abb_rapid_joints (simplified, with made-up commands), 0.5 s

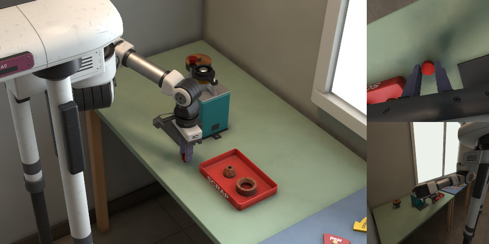R joints -74 84 115 136 112 77 -58, 542 27 27, 0 -1 -100, 13 99 -1, 24. Torso joints 672. Base. Camera -245 -1120 1212, 44 66 -61, 83 -55 2
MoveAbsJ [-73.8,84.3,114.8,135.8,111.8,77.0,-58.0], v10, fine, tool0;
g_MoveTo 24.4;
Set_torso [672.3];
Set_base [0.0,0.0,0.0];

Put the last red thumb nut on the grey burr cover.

MoveAbsJ [-75.5,87.0,104.0,138.9,102.5,82.7,-74.3], v150, fine, tool0;
g_MoveTo 0.0;
Set_base [0.0,-0.1,0.0];
